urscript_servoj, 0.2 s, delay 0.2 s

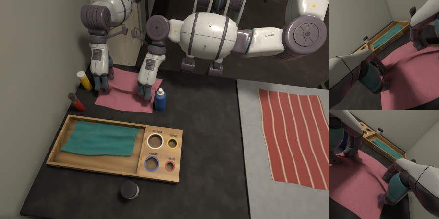R joints 7 31 11 113 35 -69 -2, 556 -427 21, 0 1 -100, 100 9 0, 48, tips 21 24 153, 30 92 154, 6 92 155. L joints 71 5 -93 95 17 -90 92, 559 -248 22, 1 0 -100, -100 1 -1, 34, tips 21 -31 153, 30 -85 154, 6 -85 154. Torso joints 525. Base. Camera 970 -109 625, -49 -7 -87, -21 98 4
servoj([0.1257, 0.5335, 0.1951, 1.9715, 0.6104, -1.2060, -0.0423]) # right
rq_move(152) # right
set_thumb([0.021, 0.024, 0.153]) # right
set_index([0.030, 0.092, 0.154]) # right
set_middle([0.006, 0.092, 0.155]) # right
servoj([1.2360, 0.0815, -1.6164, 1.6646, 0.2931, -1.5680, 1.6094]) # left
rq_move(183) # left
set_thumb([0.021, -0.031, 0.153]) # left
set_index([0.030, -0.085, 0.154]) # left
set_middle([0.006, -0.085, 0.154]) # left
set_torso([0.525])
set_base([0.000, 0.000, 0.0000])

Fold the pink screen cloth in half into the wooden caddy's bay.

servoj([0.1266, 0.5317, 0.1928, 1.9637, 0.6097, -1.1988, -0.0457]) # right
set_thumb([0.021, 0.023, 0.153]) # right
servoj([1.2317, 0.0802, -1.6182, 1.6558, 0.2885, -1.5610, 1.6089]) # left
set_index([0.030, -0.085, 0.155]) # left
set_middle([0.006, -0.084, 0.154]) # left
set_base([0.000, 0.000, -0.0001])
